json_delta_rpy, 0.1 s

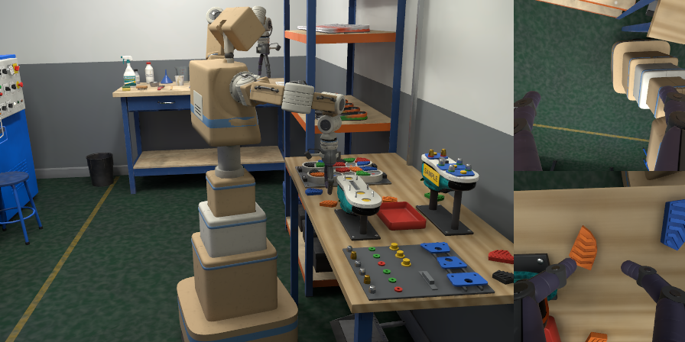R 257 -455 62, 0 0 -100, 30 96 0, 48, tips 0 -33 146, 0 32 146. L 286 371 385, 0 0 -100, 0 -100 0, 126, tips 0 75 146, 0 -74 147. Base. Camera -465 -1974 649, 27 91 -30, 96 -29 -2

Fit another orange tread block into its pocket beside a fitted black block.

{"right": {"position": {"x": -1.5, "y": -8.7, "z": -5.9}, "rotation": {"roll": 0.0, "pitch": -0.1, "yaw": -6.9}, "grip": 0.39}}
